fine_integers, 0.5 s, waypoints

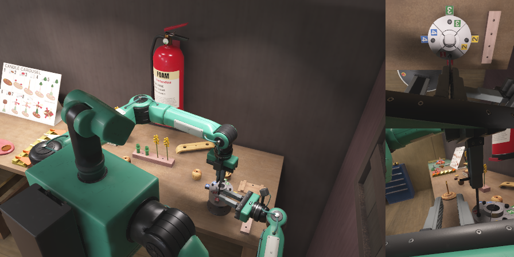R 438 -229 188, -2 100 0, 100 2 1, 24. L 492 -180 202, 0 0 -100, 6 -100 0, 4. Base. Camera -334 -578 1085, 68 44 -58, 56 -83 3
43761,-22937,18773,-11948,-12202,-12022,2394,49159,-18015,20205,31390,990,-26,409,0,0,0

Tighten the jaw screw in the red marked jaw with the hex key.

43752,-22943,18784,-11947,-12201,-12023,2394,49232,-17883,20094,27333,-15464,78,0,-3,3,2
